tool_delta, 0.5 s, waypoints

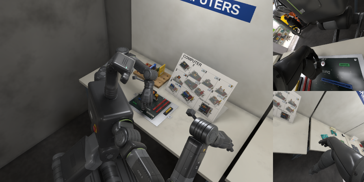R 316 776 472, 0 100 0, 93 0 37, 96, tips 15 -12 123, 21 106 124, 4 106 125, -13 107 122, -28 104 102. L 58 1067 962, 0 100 0, 23 0 97, 0, tips 17 -38 107, 18 -57 108, 6 -43 74, -10 -40 66, -21 -39 59. Base. Camera 1110, 0 69 72, 100 -1 0

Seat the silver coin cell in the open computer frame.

R500500500500500500500 L519504526500500500501t499501500i500500500m500500500r500500500l500500499
